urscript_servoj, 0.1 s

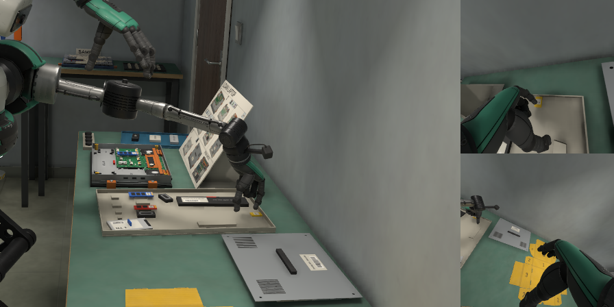R joints 8 136 41 107 121 -74 43, 438 -196 444, 0 0 -100, 100 0 0, 96, tips 15 -12 123, 21 106 124, 4 106 125, -13 107 122, -28 104 102. L joints 91 11 -86 35 56 -80 82, 708 192 40, -10 -14 -98, -57 -80 17, 47, tips 15 -4 123, 15 -89 124, 6 -44 74, -10 -40 66, -22 -39 60. Torso joints 211. Base. Camera 729 -1482 658, -4 96 -27, 99 7 8
servoj([0.1321, 2.3756, 0.7161, 1.8668, 2.1194, -1.2896, 0.7491]) # right
rq_move(0) # right
set_thumb([0.015, -0.012, 0.123]) # right
set_index([0.021, 0.106, 0.124]) # right
set_middle([0.004, 0.106, 0.125]) # right
set_ring([-0.013, 0.107, 0.122]) # right
set_little([-0.028, 0.104, 0.102]) # right
servoj([1.5858, 0.1995, -1.4935, 0.6178, 0.9783, -1.4017, 1.4338]) # left
rq_move(130) # left
set_thumb([0.015, -0.004, 0.123]) # left
set_index([0.015, -0.089, 0.124]) # left
set_middle([0.006, -0.044, 0.074]) # left
set_ring([-0.010, -0.040, 0.066]) # left
set_little([-0.022, -0.039, 0.060]) # left
set_torso([0.211])
set_base([0.000, 0.000, 0.0000])

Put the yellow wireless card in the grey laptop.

servoj([1.5704, 0.1943, -1.4941, 0.6119, 0.9714, -1.3892, 1.4416]) # left
rq_move(131) # left
set_ring([-0.010, -0.041, 0.066]) # left
set_base([0.000, 0.000, 0.0001])
